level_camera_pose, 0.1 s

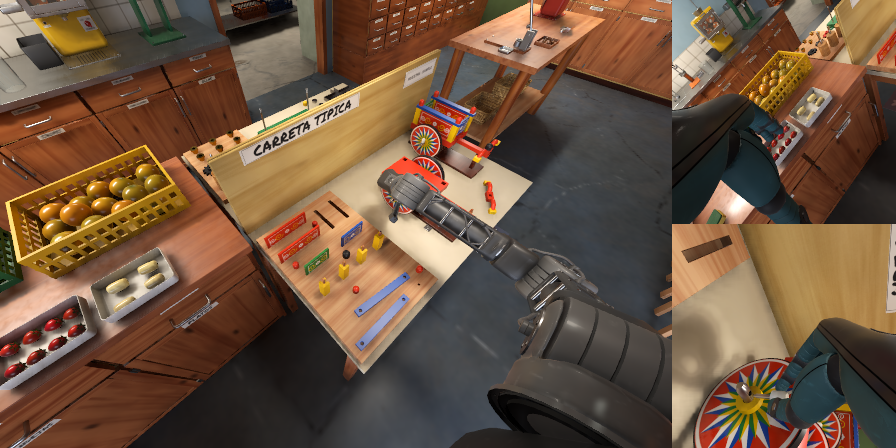R 200 623 584, 48 77 43, -66 0 75, 3, tips 16 33 124, 16 56 125, 6 45 65, -10 42 58. L -463 261 -193, 0 100 0, 33 0 -94, 96, tips 15 12 123, 21 -106 124, 4 -106 125, -13 -107 122. Base. Head -48 55. Camera 1603, 0 81 58, 100 0 0
R550656396548577543434500575003t500500500i500500500m500500500r500500500 L384565202500600500533500406096t500500500i500500500m500500500r500500500 B500500500 E500500

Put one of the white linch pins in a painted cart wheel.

R550656396547577543433499575000t500504499i501496498r500501500
